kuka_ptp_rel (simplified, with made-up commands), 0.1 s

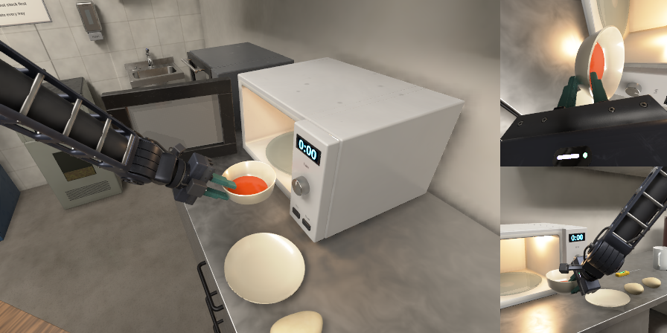R joints -91 25 -4 119 -95 35 43, 300 632 105, 61 50 -61, 48 39 79, 26. Camera 550 168 546, -30 76 -58, 94 34 -5

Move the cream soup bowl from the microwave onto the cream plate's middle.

PTP_REL {A1 0.50, A2 -1.38, A3 -0.35, A4 2.70, A5 -2.37, A6 -0.08, A7 2.34}
GRIP(23.6)
